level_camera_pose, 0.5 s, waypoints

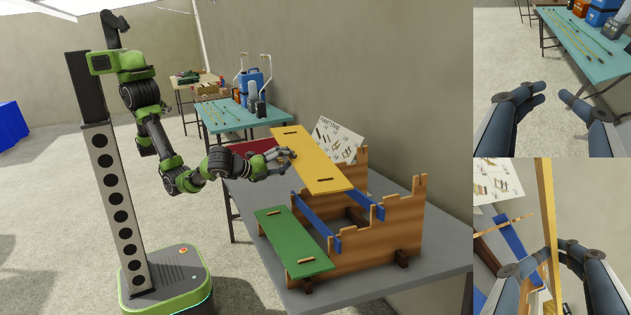R 130 386 986, 97 -13 20, -7 -96 -27, 2, tips 0 -9 144, 12 11 146, -12 11 146. L -531 419 2190, 16 57 81, 98 0 -19, 19, tips 0 18 146, 12 -18 146, -12 -17 147. Base. Camera 692, -4 35 94, 99 12 0
R532597496597487520493404473002t500500500i500500500m500500500 L367605798516557581598500481019t500500500i500500500m500500500 B500500500

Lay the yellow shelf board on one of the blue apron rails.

R535620477598496521497400498000t500524487i500474486m500476487 L367605798516557581598500481018
